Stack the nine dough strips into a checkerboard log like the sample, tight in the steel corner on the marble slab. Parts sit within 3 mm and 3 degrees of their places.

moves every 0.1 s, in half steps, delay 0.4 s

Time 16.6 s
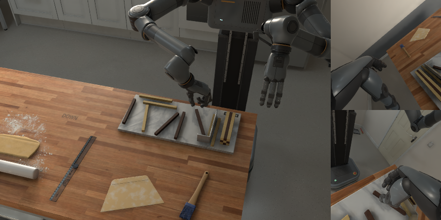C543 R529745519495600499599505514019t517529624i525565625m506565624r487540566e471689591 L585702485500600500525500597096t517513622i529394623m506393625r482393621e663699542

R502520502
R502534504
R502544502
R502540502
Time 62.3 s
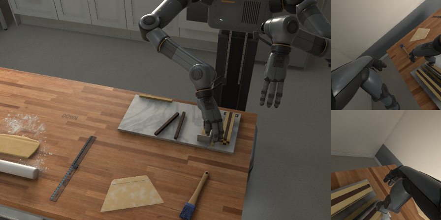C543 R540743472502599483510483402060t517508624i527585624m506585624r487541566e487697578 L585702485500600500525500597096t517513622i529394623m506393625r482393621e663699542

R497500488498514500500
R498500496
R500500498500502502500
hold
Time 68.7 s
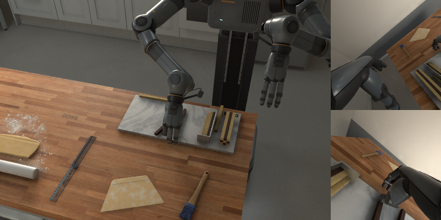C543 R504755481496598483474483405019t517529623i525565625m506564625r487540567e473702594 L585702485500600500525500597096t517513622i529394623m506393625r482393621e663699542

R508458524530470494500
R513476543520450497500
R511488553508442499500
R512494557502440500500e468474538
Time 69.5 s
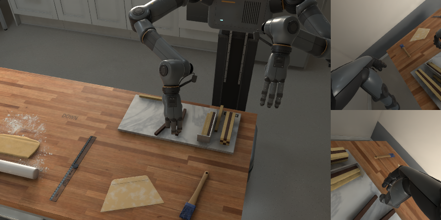C543 R507745490499600505513505401019t517529623i525565625m506564625r487540567e468689596 L585702485500600500525500597096t517513622i529394623m506393625r482393621e663699542

R514500555500438500500
R514500555500438500500
R513500553502440500500
R513502551502442500500
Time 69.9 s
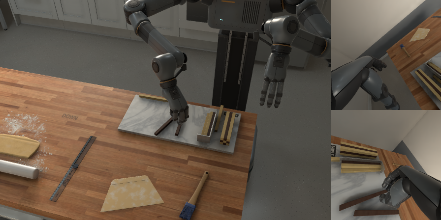C543 R510745502497600504557505418019t517529623i525565625m506564625r487540567e464686602 L585702484500600500525500597096t517513622i529394623m506393625r482393621e663699542

R511502543502454500500
R508502532502466500500
R503502520502478500500
R503500510502488500500
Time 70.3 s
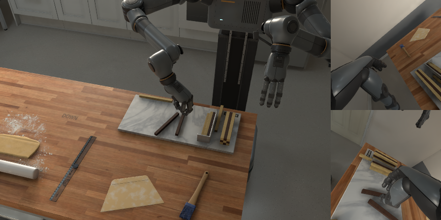C543 R513745513495600502587505452019t517529623i525565625m506564625r487540567e463686605 L585702485500600500525500597096t517513622i529394623m506393625r482393621e663699542

R502500504
R500500502500498500500
hold
hold
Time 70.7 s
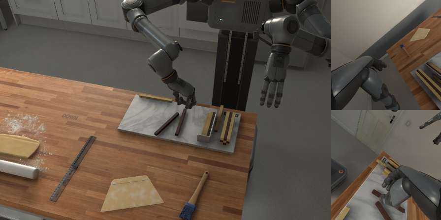C543 R515745519495600501596505473019t517529623i525565625m506564625r487540567e463686605 L585702485500600500525500597096t517513622i529394623m506393625r482393621e663699542

hold
R502510502
R504522502
R504534502
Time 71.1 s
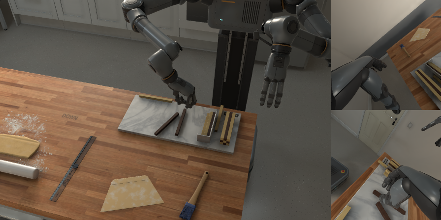C543 R515745520495600501597505474019t517529623i525565625m506564625r487540567e463686605 L585702485500600500525500597096t517513622i529394623m506393625r482393621e663699542

R504540502e504510496
R504536502
R502528500
R500518500
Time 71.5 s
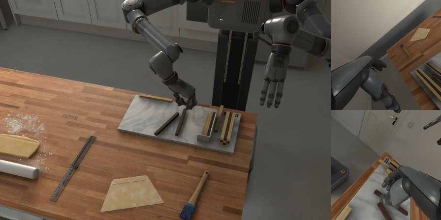C543 R515749520495600501597505474019t517529623i525565625m506564625r487540567e463688605 L585702485500600500525500597096t517513622i529394623m506393625r482393621e663699542

R498512502
R500506502
hold
Rt500502500i500497500m500497500
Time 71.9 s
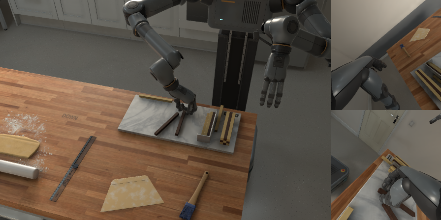C543 R516755520495600501597505474019t517529623i525565625m506564625r487540567e464690604 L585702484500600500525500597096t517513622i529394623m506393625r482393621e663699542

Rt500504500i499495500m500495500
R498504500i499494500m500495500
Rt500504500i499493499m500494499
Rt500504500i499493499m500494499
Rt499500500i500498500m500499500
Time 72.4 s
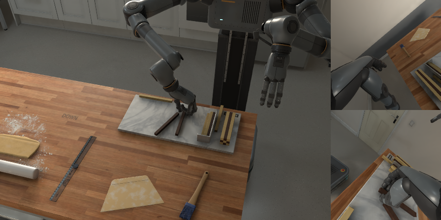C543 R516756520495600501596505474017t517530623i525564625m506563625r487540567e464690604 L585702485500600500525500597096t517513622i529394623m506393625r482393621e663699542

Rt500504499i500498499m500499499r500500499
Rt501506498i500497499m500498499r500500497
Rt501507498i500496499m500497499
Rr500500497
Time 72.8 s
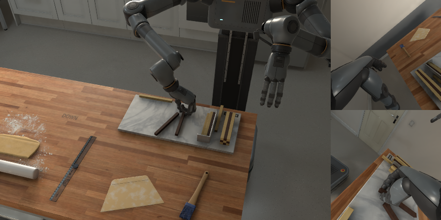C543 R516756520495600501597505474009t517532624i524558625m506558625r487540567e464691604 L585702485500600500525500597096t517513622i529394623m506393625r482393621e663699542

Rm500496499r500500497
Rr500500497
Rr500500497
R498502502
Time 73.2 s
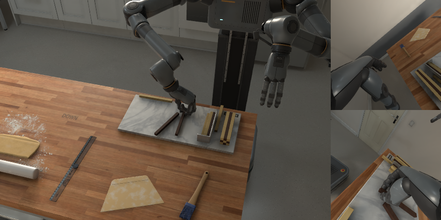C543 R516756520495600501597505474007t517534623i524558625m506558625r487541564e464691604 L585702485500600500525500597096t517513622i529394623m506393625r482393621e663699542

R498494502
R498480500r500501499
R500456500496500500500
R508440503492500503500
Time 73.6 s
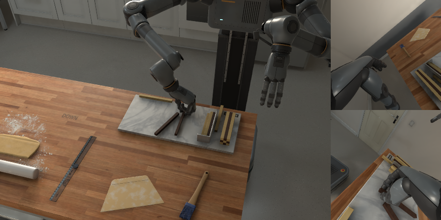C543 R516756520495600501597505474007t517534623i524557625m506557625r487541560e464691604 L585702485500600500525500597096t517513622i529394623m506393625r482393621e663699542

R539440508490498503500
R571450513492498503500
R591468516496498500500e507490482
R591490514e512498473
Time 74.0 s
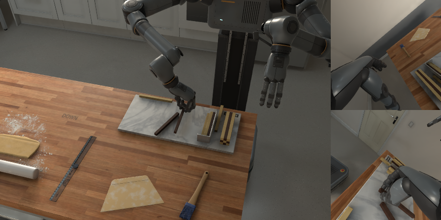C543 R516748520494600498596505474007t517534623i524557625m506557625r487541559e462687606 L585702484500600500525500597096t517513622i529394623m506393625r482393621e663699542

R573504511500498500500
R551512509
R528512506
R514510503
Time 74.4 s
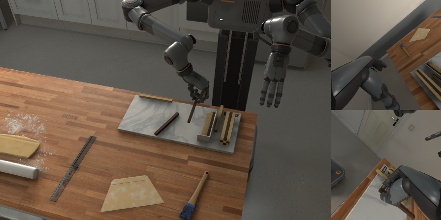C543 R534741523493600495597505475007t517534623i524557625m506557625r487542559e464685602 L585702485500600500525500597096t517513622i529394623m506393625r482393621e663699542

R504506502
hold
R500500500
hold
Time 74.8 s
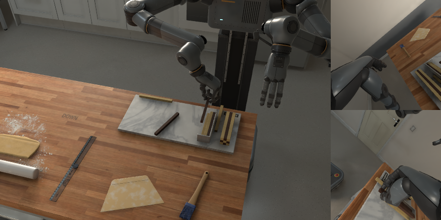C543 R541743524493600495597506476007t517534623i524557625m506557625r487542559e466687599 L585702485500600500525500597096t517513622i529394623m506393625r482393621e663699542

hold
R500508498502496500500
R502520496506494498500
R502530496
R502534498
R504528500
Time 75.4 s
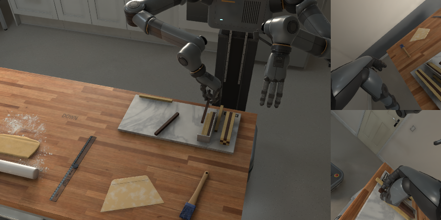C543 R541744524493600495597505476007t517534623i524557625m506557625r487542559e466688599 L585702485500600500525500597096t517513622i529394623m506393625r482393621e663699542

R506520500
R504512500
R504508500t500504499m500498499
R502504500t500501500i500499500m500499500
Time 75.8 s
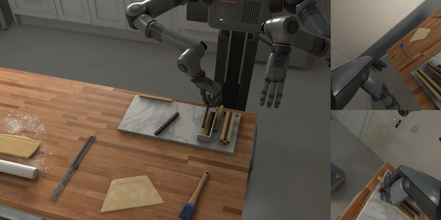C543 R542750523494600497598505479007t517534623i524557625m506557625r487542559e467691598 L585702484500600500525500597096t517513622i529394623m506393625r482393621e663699542

Rt500499500i500501500m500501500
Rt500499500i500501500m500502500
Rt500498500i500502500m500502500
Rt500498500i500503500m500503500
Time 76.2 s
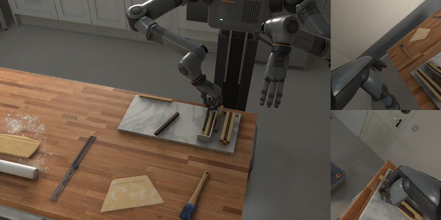C543 R543753523494600497598505478007t517534623i524557625m506557625r487542559e468692597 L585702484500600500525500597096t517513622i529394623m506393625r482393621e663699542

Rt500496500i501506500m500506500r500500501
Rr500499504
Rt500499500r500499505
Rr500499505
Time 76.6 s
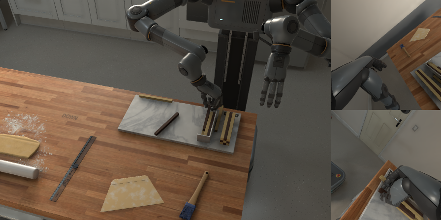C543 R543753523494600497598505478011t517532624i525559625m506559625r487542559e468692597 L585702485500600500525500597096t517513622i529394623m506393625r482393621e663699542

Rm500500499r500500504
hold
hold
hold
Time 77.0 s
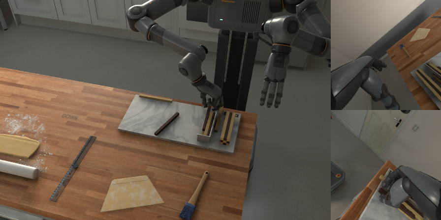C543 R543753523494600497598505478020t517529624i525565625m506565625r487540563e468692597 L585702485500600500525500597096t517513622i529394623m506393625r482393621e663699542

R500500506500494498500
R503500512499486492500
R504502524501474486500
R502502532503466480500
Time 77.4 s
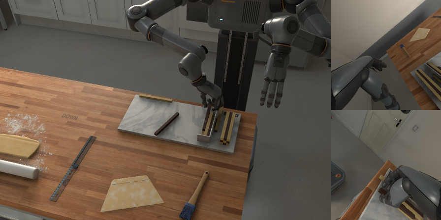C543 R543753523494600497598505478019t517529624i525565625m506564624r487541566e468692597 L585702485500600500525500597096t517513622i529394623m506393625r482393621e663699542

R504502534505462478500
R508502530505462478500
R513500517505466482500
R514500503505476488500
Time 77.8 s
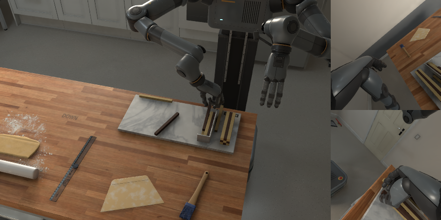C543 R544753528505600497600495496019t517529624i525565625m506564624r487541566e467694599 L585702485500600500525500597096t517513622i529394623m506393625r482393621e663699542

R514500497503484492500
R508500497502490496500
R501500492
R497498484
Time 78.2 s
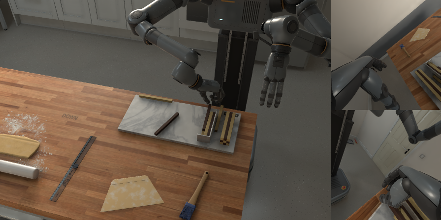C543 R547753532518598503596481520019t517529624i525565625m506564624r487541566e470699597 L585702485500600500525500597096t517513622i529394623m506393625r482393621e663699542

R492500474e511494481
R490500465
R489500461
R490500463
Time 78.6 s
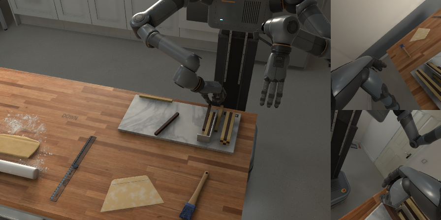C543 R547753530520598505595479524019t517529624i525565625m506564624r487541566e472700594 L585702485500600500525500597096t517513622i529394623m506393625r482393621e663699542

R492500470
R495500482
R501498490
R506498494
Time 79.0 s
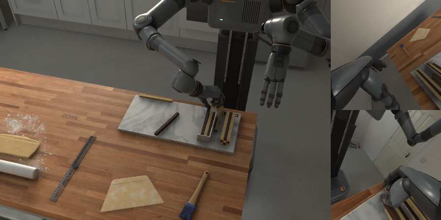C543 R545753522520598505595479524019t517529623i525565625m506564624r487541566e476699589 L585702484500600500525500597096t517513622i529394623m506393625r482393621e663699542

R506500496
Rt499498500
hold
hold
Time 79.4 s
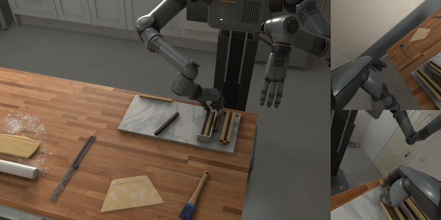C543 R545753520520598505595479524018t518530623i525565625m506564624r487541566e478700587 L585702485500600500525500597096t517513622i529394623m506393625r482393621e663699542

R503494510500500504500t498498500
R505484518499500510500
R511468517496506524500t499500500
R517458513492518537500t501501500
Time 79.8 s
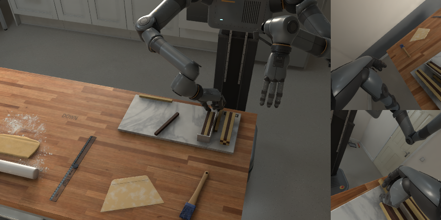C543 R546753519520598505595479524019t518529623i525565625m506564624r487541566e478700587 L585702485500600500525500597096t517513622i529394623m506393625r482393621e663699542

R531466514494538532500e480452505
R539480516497554518500e479464513
R537492516500554506500
R529498512500546500500
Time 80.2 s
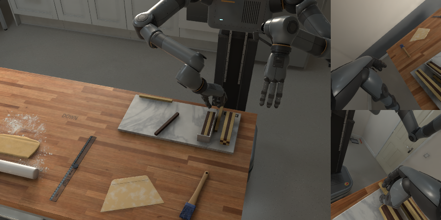C543 R547747522503600501598497518020t516528623i525565625m506564624r487541566e475693588 L585702484500600500525500597096t517513622i529394623m506393625r482393621e663699542

R517500509500530498500
R510500505500516498500
R504500502500508500500
hold
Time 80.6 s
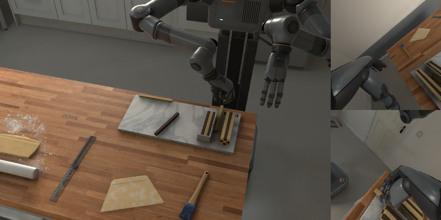C543 R554744525494600501598506481019t517529623i525565625m506564624r487541566e472688591 L585702485500600500525500597096t517513622i529394623m506393625r482393621e663699542

hold
hold
hold
R500510498
